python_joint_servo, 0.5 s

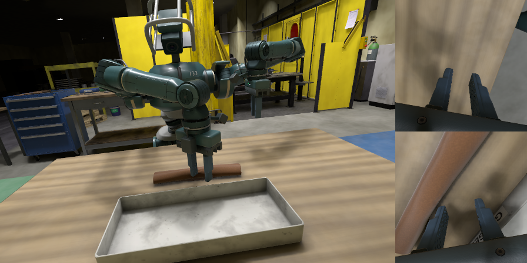R joints 105 3 -114 58 -65 78 -80, 559 -11 898, 1 0 -100, 77 64 1, 39. L joints 130 59 -114 122 -68 89 -37, 364 238 983, 0 0 -100, -99 10 0, 25. Torso joints 308. Base. Camera 1004 -79 1172, -93 14 -33, 18 98 -9
right.servo_j([1.832, 0.047, -1.998, 1.016, -1.130, 1.369, -1.397])
right.gripper.move(0.039)
left.servo_j([2.264, 1.024, -1.993, 2.127, -1.186, 1.550, -0.648])
left.gripper.move(0.025)
torso.move(0.308)
base.move(0.000, 0.000, 0.000)

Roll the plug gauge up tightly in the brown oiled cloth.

right.servo_j([1.885, 0.064, -2.011, 1.079, -1.096, 1.367, -1.366])
